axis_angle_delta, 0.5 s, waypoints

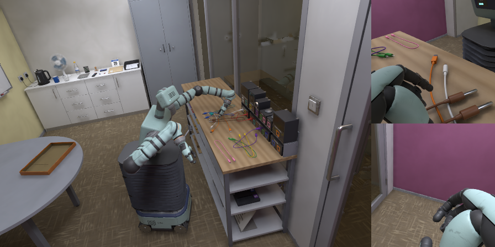R 426 -479 243, 52 6 -85, 10 -99 0, 15, tips 14 20 90, 14 59 92, 6 36 62. L 530 360 48, -58 -3 -81, -4 100 -1, 50, tips 13 3 105, 13 -82 105, 5 -37 62. Base. Camera 595 -1431 1013, -17 85 -49, 98 12 -13

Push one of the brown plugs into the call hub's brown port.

right position: 0.0 0.0 0.0; rotation: 0.96 -0.28 -0.05 0.1; thumb: 0.0 -0.1 0.0; index: 0.0 0.0 0.0; middle: 0.0 0.0 0.0
left position: -3.4 1.7 -1.4; rotation: 0.98 0.05 -0.20 7.8; gripper: 4.0; thumb: 0.0 -0.4 -0.4; index: 0.0 0.5 -0.5; middle: 0.0 0.0 0.1
base: 0.0 0.0 0.0
